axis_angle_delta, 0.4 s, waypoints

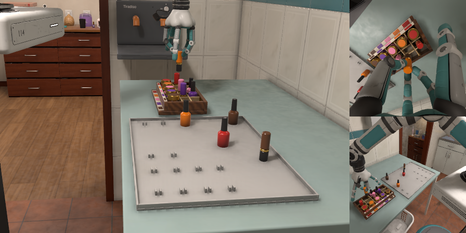R 478 480 173, 0 0 -100, 97 22 0, 16, tips 0 -16 146, 96 -31 143, 10 14 146, -9 13 146, -90 -29 145. Base. Camera 569 -847 394, -7 94 -33, 100 9 3

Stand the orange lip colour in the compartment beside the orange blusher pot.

position: 0.0 0.0 -4.0; gripper: 0.1; thumb: 0.0 1.1 -0.6; index: 0.0 0.0 0.0; middle: -0.6 -0.8 -0.5; ring: 0.5 -0.7 -0.4; little: 0.0 -0.1 0.0
